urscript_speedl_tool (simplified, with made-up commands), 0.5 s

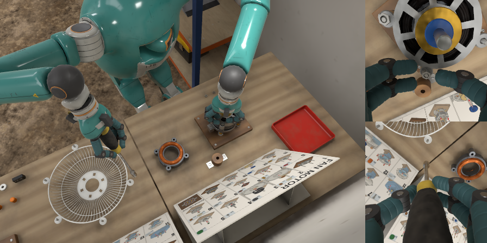R -200 669 275, 23 94 -26, 27 19 94, 15, tips 0 -17 145, 12 15 146, -12 16 146. L 114 815 431, -1 100 -1, 99 1 -13, 19, tips 0 19 130, 12 -17 130, -12 -18 131. Base. Camera 930, -2 88 47, 100 3 0

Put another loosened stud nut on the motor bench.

right: speedl(in_tool([0.000, 0.000, 0.000, 0.00, 0.00, 0.00]), a=5)
right: rq_move(254)
right: set_thumb([0.000, 0.000, 0.000])
right: set_index([0.000, 0.000, 0.000])
right: set_middle([0.000, 0.000, 0.000])
left: speedl(in_tool([-0.001, 0.000, 0.014, 0.00, 0.00, -0.03]), a=5)
left: rq_move(216)
left: set_thumb([0.000, 0.000, 0.000])
left: set_index([0.000, 0.000, 0.000])
left: set_middle([0.000, 0.000, 0.000])
set_base([0.000, 0.000, 0.000])
